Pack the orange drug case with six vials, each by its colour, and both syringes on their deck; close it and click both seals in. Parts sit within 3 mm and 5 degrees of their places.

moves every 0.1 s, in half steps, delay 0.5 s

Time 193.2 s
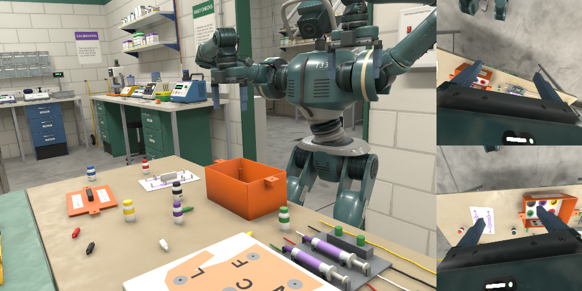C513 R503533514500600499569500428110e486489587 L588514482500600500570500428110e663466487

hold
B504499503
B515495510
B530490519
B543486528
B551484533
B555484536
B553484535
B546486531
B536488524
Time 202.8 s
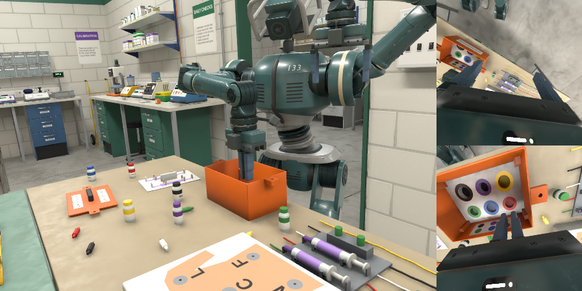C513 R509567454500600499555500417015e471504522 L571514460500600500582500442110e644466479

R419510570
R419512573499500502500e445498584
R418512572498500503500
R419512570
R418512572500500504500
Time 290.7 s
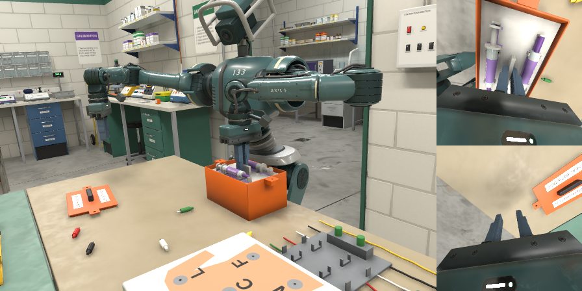C513 R389555541500600500505500400030e401502615 L509571469500600501418501442007e581517449

L497512501
hold
hold
L503494499
L503470499
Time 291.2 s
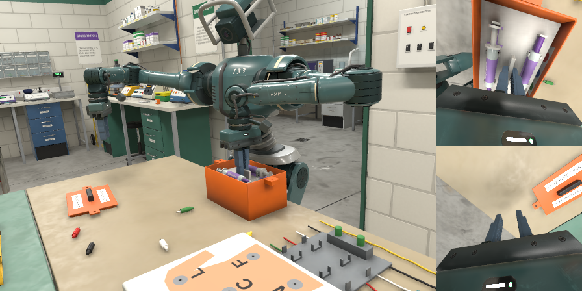C513 R390555541500600500505500400030e401502615 L509575469501600501418501442010e581517449

L500446500
L500444500
L500454500
L500474500
hold
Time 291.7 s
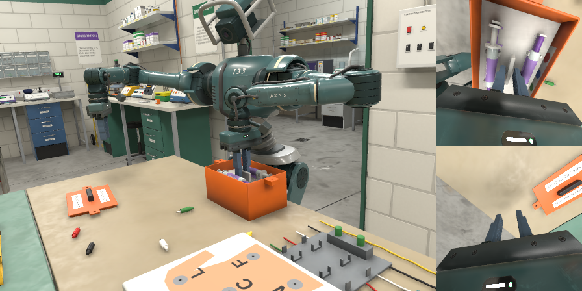C513 R390555541500600500505500400030e401502615 L509573469500600501418501442017e581517449

hold
hold
B500502503
B500508510
B500517521
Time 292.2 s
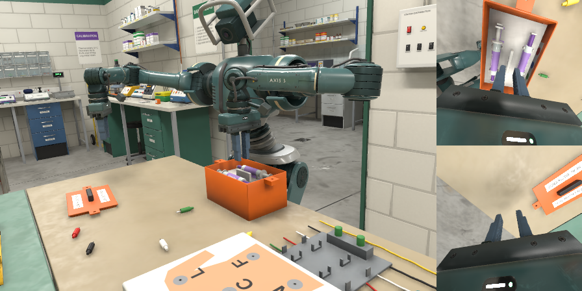C513 R390555541500600500505500400030e401502615 L509563469500600501418501442017e581514449

B500524531
B500528536
B500530538
B500529537
B500524532
B500517523
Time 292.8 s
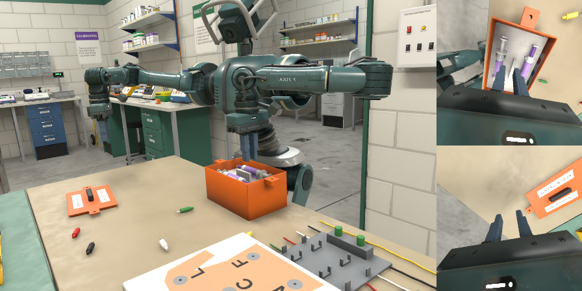C513 R394555532500600500510500400030e402502608 L517563465500600501421501439017e587514448

B500509513
hold
hold
hold
hold
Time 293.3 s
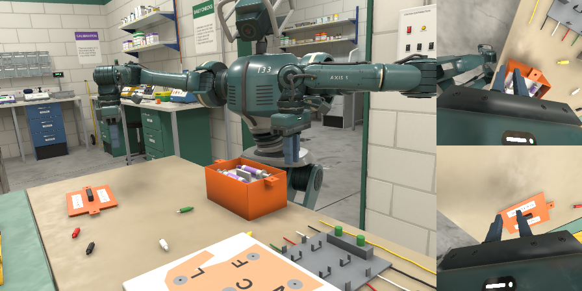C513 R413555502499600500524500403030e410502577 L543563454500600501430501428017e617514448

hold
hold
hold
R495506497500510500500
R488514493500522500500
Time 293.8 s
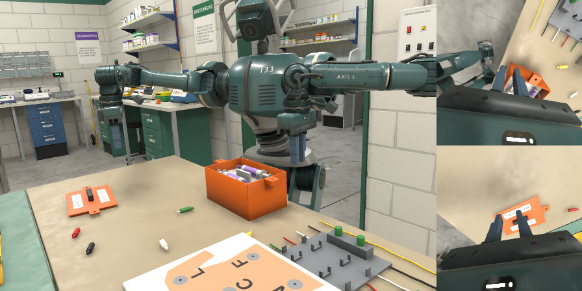C513 R413555502500600500524500403030e411502576 L544563454500600501431501428017e618514448

R482520491500530500500
R478520489500532500500
R478522489500534500500
R478524489500536500500
R477522488499536502500
R477522488499536502500
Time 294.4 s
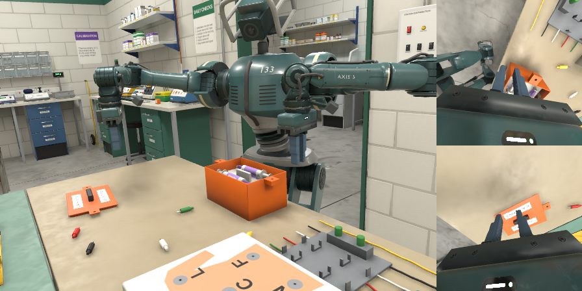C513 R412556501500600500516500401030e411502576 L544563454500600501431501428017e618514448

R478524489500536500500
R478522489500536500500
R479522488500536500500
R479522488500536500500
R478522489500534500500
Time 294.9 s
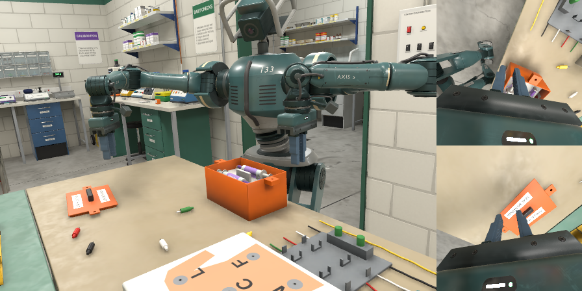C513 R406562498500600500484500401030e411505573 L544563454500600501431501428017e618514448

R478522489500534500500e503500483
R478522489499536502500e502504485
R478520487499536502500e503506483
R478524489500536500500
R478522489500534500500
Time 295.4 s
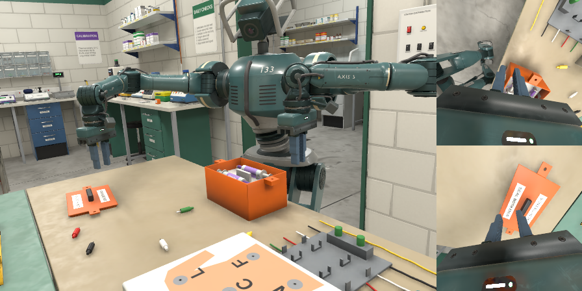C513 R400569494500600500448500414030e411508568 L544563454500600501431501428017e618514448

R480522490500532500500
R480518490500530500500
R484514492499524502500
R490510494499518502500
R495506497
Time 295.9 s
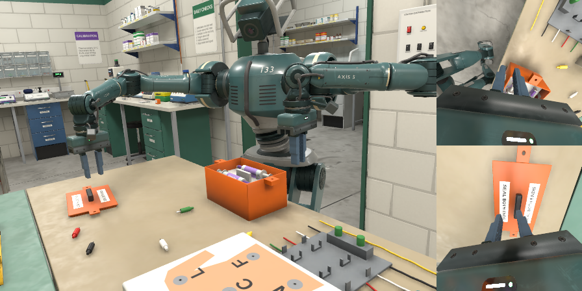C513 R394575491500600500422500437030e412510563 L544563454500600501431501428017e618514448

hold
hold
hold
R502524501
R502548501
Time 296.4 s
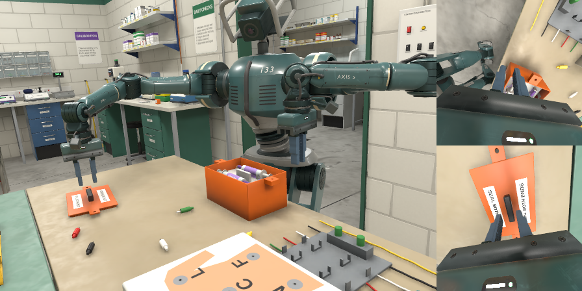C513 R390579489500600500410500456030e412512560 L544563454500600501431501428017e618514448

R502556501
R500544500
R500526500
hold
hold
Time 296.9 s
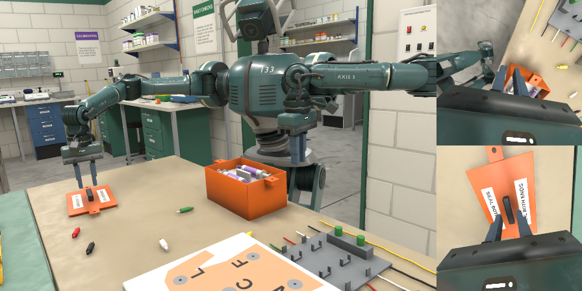C513 R390583489500600500410500456030e412512560 L544563454500600501431501428017e618514448

R500498500500500500470
hold
hold
hold
hold
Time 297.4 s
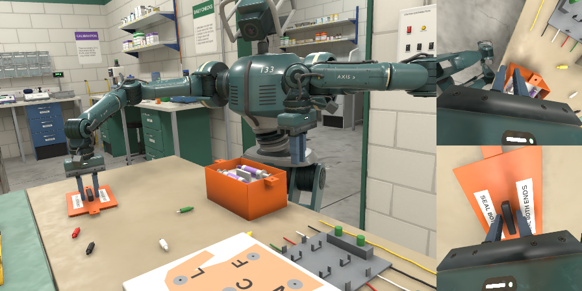C513 R390591490500600500410500456030e413517558 L544563454500600501431501428017e618514448

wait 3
R503470499
R511442497
R536430491
R560434485501498498500
R581450481503496499500
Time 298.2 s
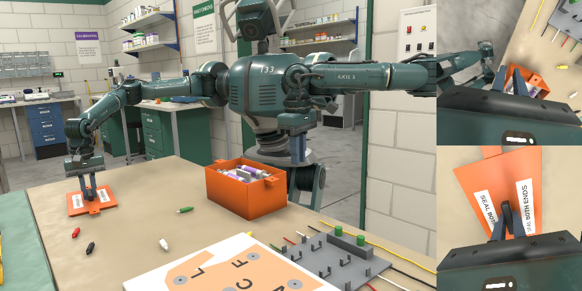C513 R390591490500600500410500456015e413517558 L544563454500600501431501428017e618514448

R595468477500496500500e505474487
R598476477500496500500e509474482
R598476477500496500500
R599478478500496500500
R598478477501496498500
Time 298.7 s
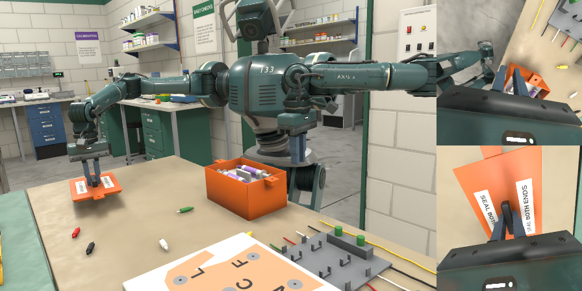C513 R397578488500600500411500455015e412511560 L544563454500600501431501428017e618514448

R599478475501496498500
R599478475500496500500
R598478477500496500500
R598476477500496500500
R596478476500496500500e534482451
